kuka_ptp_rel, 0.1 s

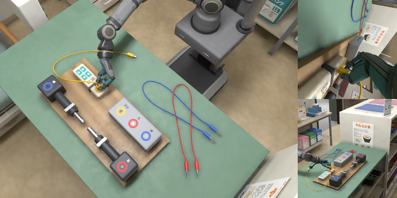R joints -121 -77 -102 72 -20 35 -135, 684 -73 66, 86 -1 -51, -2 100 -6, 3, tips 12 28 104, 14 49 105, 5 38 53. Torso joints 482. Base. Camera 872 382 996, -29 -27 -92, -70 71 1

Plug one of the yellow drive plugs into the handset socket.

PTP_REL {A1 -0.05, A2 0.21, A3 0.09, A4 -0.13, A5 0.01, A6 0.17, A7 0.19}
GRIP(0.0)
